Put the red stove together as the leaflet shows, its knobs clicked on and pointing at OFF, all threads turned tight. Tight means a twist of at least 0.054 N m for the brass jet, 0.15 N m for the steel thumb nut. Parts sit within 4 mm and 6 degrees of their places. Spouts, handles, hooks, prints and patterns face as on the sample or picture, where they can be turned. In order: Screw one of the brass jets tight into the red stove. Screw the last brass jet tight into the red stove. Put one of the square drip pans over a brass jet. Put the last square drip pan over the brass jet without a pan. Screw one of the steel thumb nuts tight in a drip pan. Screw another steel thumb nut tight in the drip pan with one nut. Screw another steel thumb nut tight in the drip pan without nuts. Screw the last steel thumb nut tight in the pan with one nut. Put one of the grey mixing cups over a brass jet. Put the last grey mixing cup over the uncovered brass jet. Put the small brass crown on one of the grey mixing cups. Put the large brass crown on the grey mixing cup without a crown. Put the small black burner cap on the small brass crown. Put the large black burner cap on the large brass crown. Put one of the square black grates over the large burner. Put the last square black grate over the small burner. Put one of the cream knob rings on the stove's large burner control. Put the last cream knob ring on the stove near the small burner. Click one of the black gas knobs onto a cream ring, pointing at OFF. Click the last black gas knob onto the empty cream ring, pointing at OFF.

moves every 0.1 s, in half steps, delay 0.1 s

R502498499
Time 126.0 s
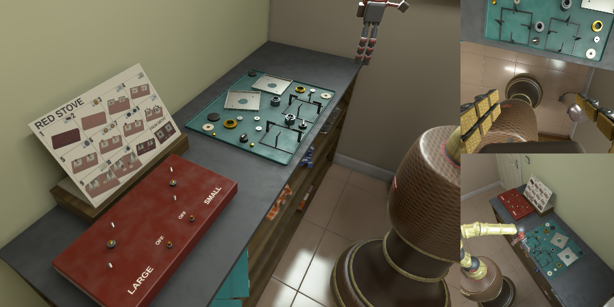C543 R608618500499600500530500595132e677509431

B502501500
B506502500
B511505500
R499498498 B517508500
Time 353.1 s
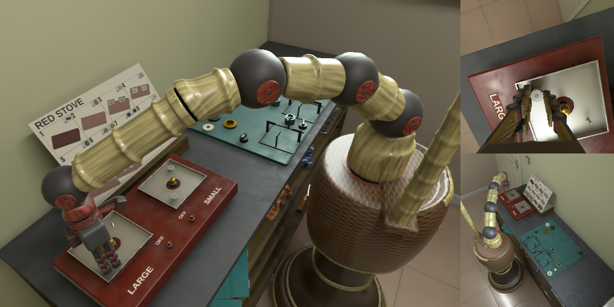C543 R419679345499600500438499579022e513572381

R505496501498614501500
R503496501498614501500
R501496502498614501500
R501496502500616500500
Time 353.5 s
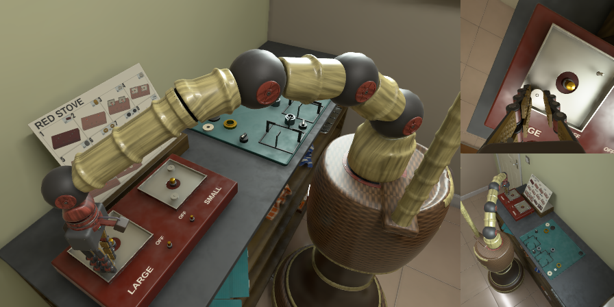C543 R419679345500600499514501599023e513572381

R505496501500616500500
R504496500498614501500
R504496502498614501500
R502496503500616500500
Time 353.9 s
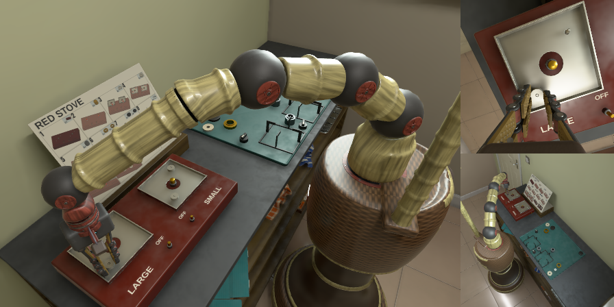C543 R419679345499600499582501557023e513572381

R504496502500616500500
R503496501501614502500
R504496502501606502500
R505496504500570500500
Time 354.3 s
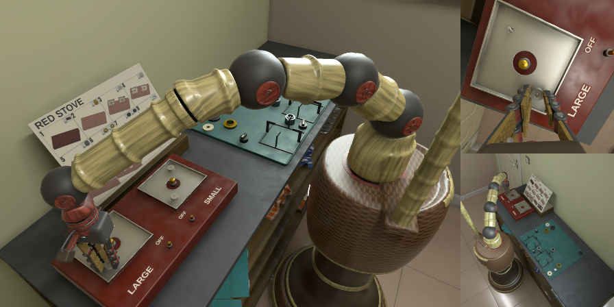C543 R419679345499600500598500480023e512572381

R503496501498528501500
hold
hold
R504496502500502500512
hold
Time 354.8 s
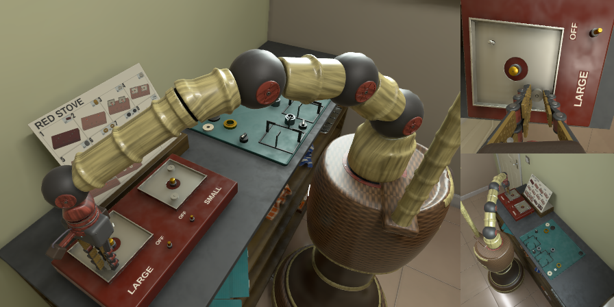C543 R419679345500600499591500460022e512572381

hold
hold
hold
hold
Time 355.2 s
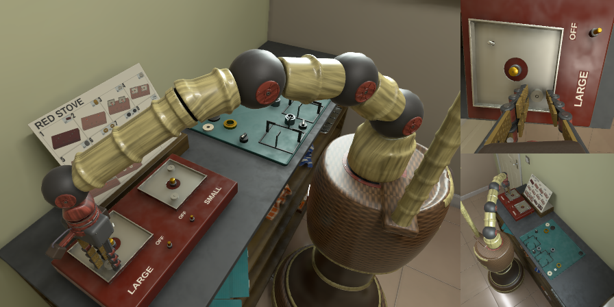C543 R419680345500600499591500459034e512572381

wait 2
R503480501
R505464504501500502506
R513442513501494502500
R527434530500488500500
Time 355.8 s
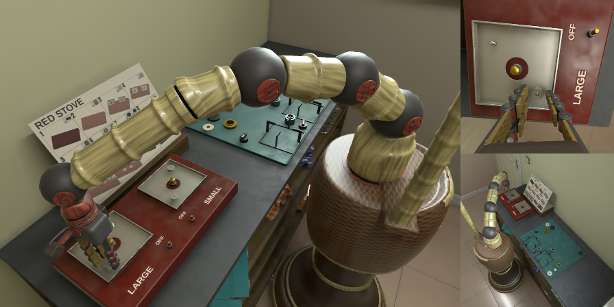C543 R419677345499600499591500459034e513571381

R549442564500482500500
R572464594499478498500
R584482611499474498500
R585490612502474499500
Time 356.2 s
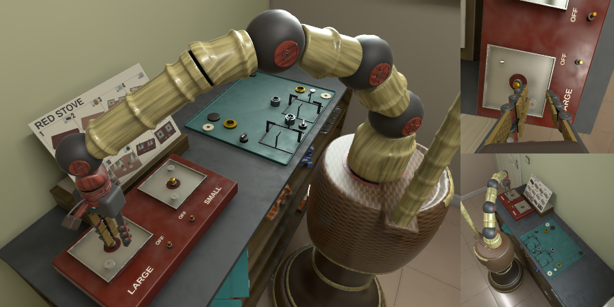C543 R428666357499600499595501470034e522555388

R586498610502474499500
R585498608502472499500
R586498610501472497500
R585496612501474497500
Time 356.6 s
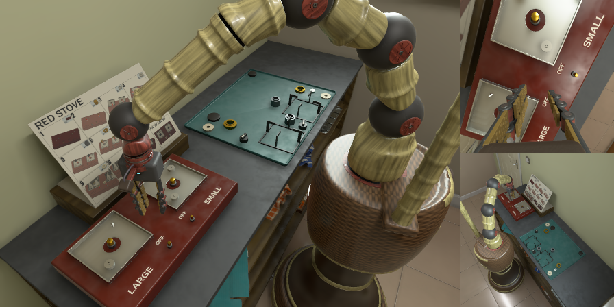C543 R446666381498600499599502489040e535540400

R585498612502474499500
R584498611502474499500
R586498610502474499500
R584498611502474499500
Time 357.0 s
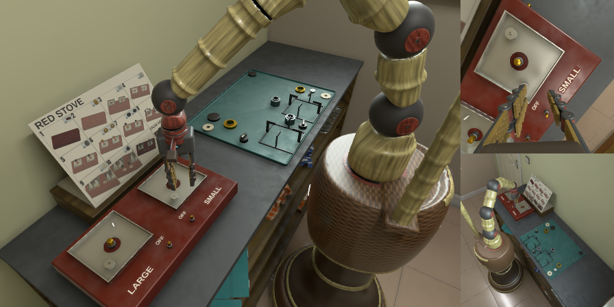C543 R463666404498600499600502509040e547531411

R584500611503472498500
R584500611502472496500
R584502611501474497500
R585502612502474499500
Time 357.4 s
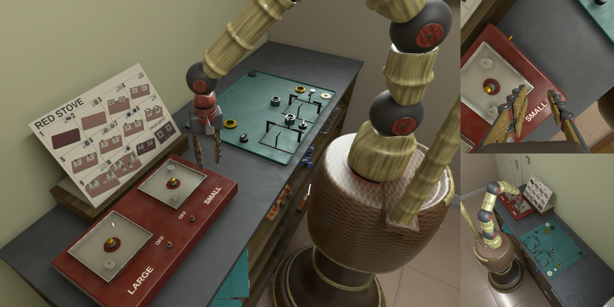C543 R480666427499600499596501528040e558525420

R585500612502474499500
R584500611502474499500
R582502612503474498500
R584502611503474498500
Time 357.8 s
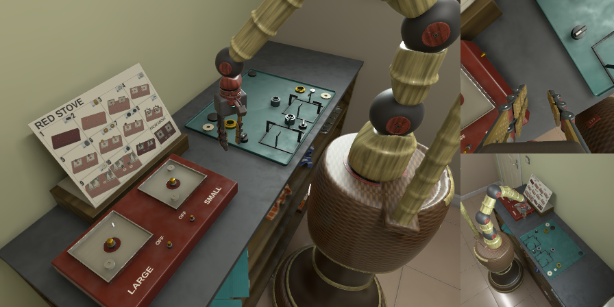C543 R498667450498600499589502546040e568522428

R582502612502474499500
R583502613502472499500
R583502613503472498500
R584502611503474498500
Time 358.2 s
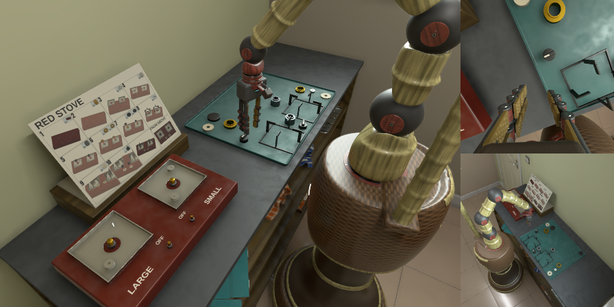C543 R515668474498600499578502562040e576521436

R584502611503474498500
R582502612503474498500
R582502612502474499500
R583500613502474499500
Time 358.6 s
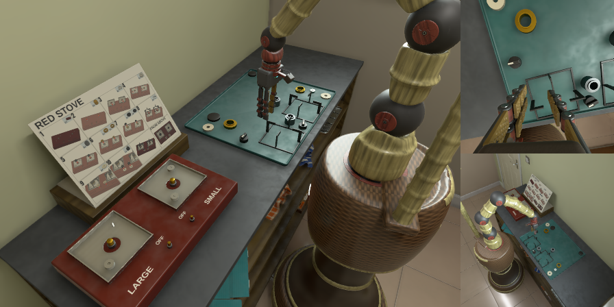C543 R533669497499600499565501576040e581522445

R585502612503474498500
R582500612503474498500
R582502612503474498500
R582502612503474498500
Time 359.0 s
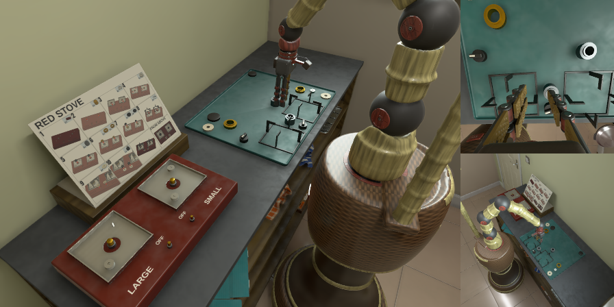C543 R550670520498600499549502587040e585525457

R582502612503472498500
R582500612503472498500
R582502612503474498500
R584506611502474499500
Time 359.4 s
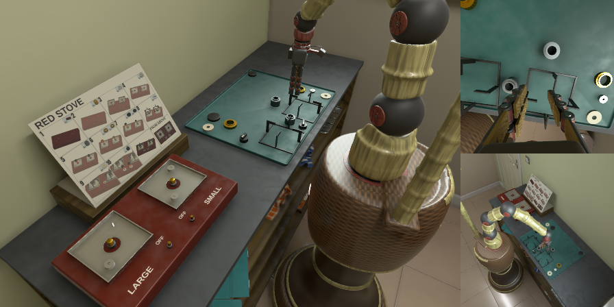C543 R567671544499600500531501595040e590530470

R584512611502474499500
R583516609503474498500
R575524600503476498500
R566530589503478498500
